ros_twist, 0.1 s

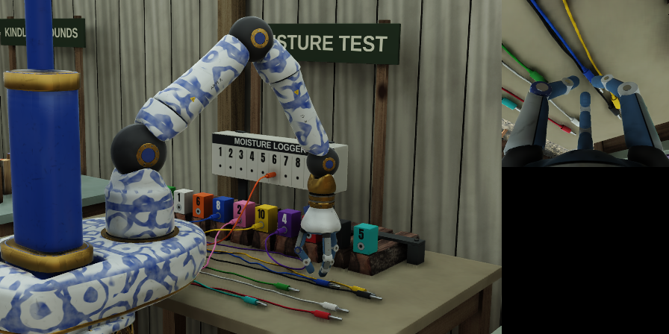R 446 -182 824, -1 0 -100, 43 -90 0, 23, tips 0 -19 147, 17 10 146, -17 10 146. Base. Camera -926 -1126 1364, 75 63 -18, 65 -76 1

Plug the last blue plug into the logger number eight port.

twist: {linear: {x: -0.008, y: 0.012, z: -0.080}, angular: {x: 0.01, y: 0.01, z: 0.06}}
gripper: {position: 0.023}
thumb: {thumb_x: 0.000, thumb_y: 0.000, thumb_z: 0.000}
index: {index_x: 0.000, index_y: 0.000, index_z: 0.000}
middle: {middle_x: 0.000, middle_y: 0.000, middle_z: 0.000}
cmd_vel: {linear: {x: 0.000, y: 0.000}, angular: {z: 0.00}}
